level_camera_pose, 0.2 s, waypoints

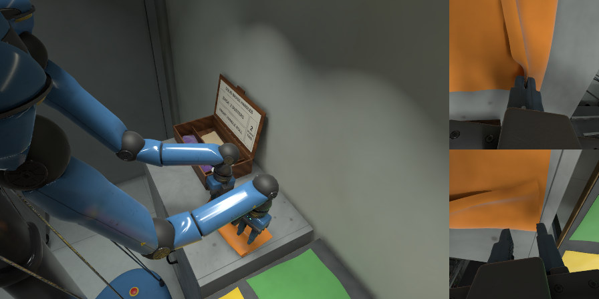R 71 806 514, -19 98 -6, 73 10 -68, 34. L -35 828 667, -21 97 -12, -84 -25 -48, 3. Base. Camera 880, 0 65 76, 100 0 0
R518702379481598494573510432034 L491707417479597488416475452003 B500500500

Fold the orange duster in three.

R519700379482598494579511439034 L491708417478597487416474452001
